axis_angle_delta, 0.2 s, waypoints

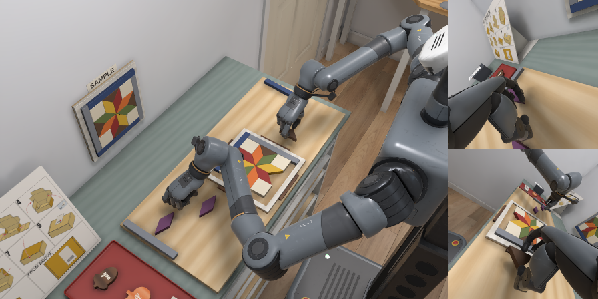R 428 -140 74, 0 1 -100, 27 96 1, 17, tips 17 23 108, 26 68 110, 6 45 64, -13 42 57. L 599 274 55, -2 -1 -100, -46 -89 2, 15, tips 17 -25 108, 26 -68 109, 6 -44 75, -13 -41 67. Camera 133 831 1181, 31 -55 -77, -86 -50 1

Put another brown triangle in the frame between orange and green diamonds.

right position: 2.2 9.9 0.0; rotation: 0.12 0.16 -0.98 1.8; gripper: 0.2; thumb: 0.1 0.7 -0.2; index: -0.1 -0.7 -0.3; middle: 0.0 0.0 0.0; ring: 0.0 0.0 0.1
left position: 0.9 9.9 -0.3; rotation: 0.05 -0.02 1.00 21.2; gripper: 1.5; thumb: 0.0 0.0 0.0; index: 0.0 0.0 0.0; middle: 0.0 0.0 -0.1; ring: 0.0 0.0 -0.1
